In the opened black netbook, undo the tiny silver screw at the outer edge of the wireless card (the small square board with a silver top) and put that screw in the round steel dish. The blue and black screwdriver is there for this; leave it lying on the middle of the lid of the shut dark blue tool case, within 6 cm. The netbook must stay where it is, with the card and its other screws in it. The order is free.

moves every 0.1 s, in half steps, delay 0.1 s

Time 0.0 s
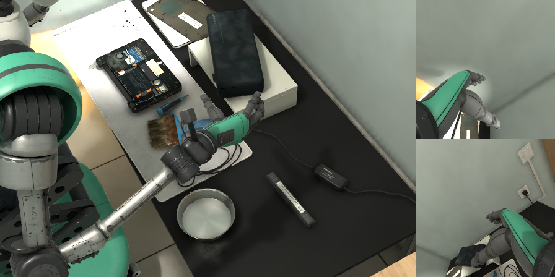C552 R497753480499521598600503501096t515488623i521606624m504606625r487607622l472604602e406758383 L425725607559527576579498439096t515512623i521394624m504394625r487393622l472396602e352765552

hold
R500504500 L500504500
R500516500e501512499 L501516501e505520491
R500530500499500501500e501526499 L501530501499500501500e517544475
R500538500e500538500 L501538501e520558480
R501534501e501542501 L500534500e518556498
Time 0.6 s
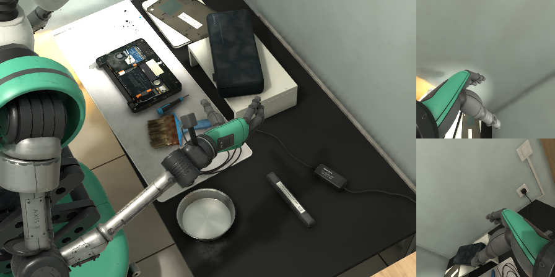C552 R497759480498521598600504501096t515488623i521606624m504606625r487607622l472604602e406762382 L425731608559528576579498439096t515512623i521394624m504394625r487393622l472396602e354773548

R500534500e501542499 L503538500e515552508
R500528500e501538499 L506546503500500503500e510548507
R500518500e501528499 L506546503499500504500e503538503
R500506500501500499500e500518500 L503534503499500504500e500524500
R499498499 L500514500499500501500
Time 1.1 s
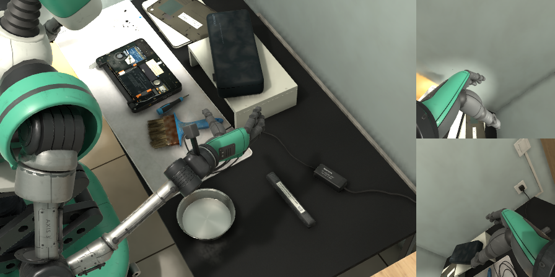C552 R497766480499521598600504501096t515488623i521606624m504606625r487607622l472604602e407771382 L426742608558531575579500439096t515512623i521394624m504394625r487393622l472396602e356784549

R499496499501500499500
hold
L500502500
hold
hold
Li499500500m500510500r500504501
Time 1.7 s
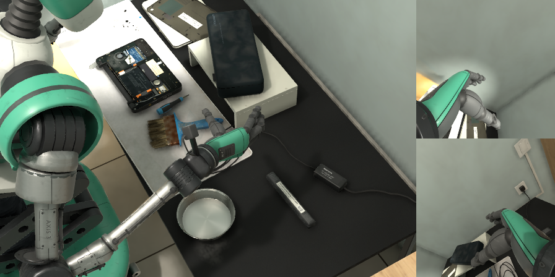C552 R497765480499520598600503501096t515488623i521606624m504606625r487607622l472604602e406771382 L426742608558531575579500439096t515512623i521394624m504394625r487393622l472396602e356784549

Li497500500m500534493r500524499l501512505
Li495500500m501555471r501557481l504543504
Li495500500m502548457r502559455l507562480
Lm502525462r503537450l505549456
Lm501507480r501510468l502521458
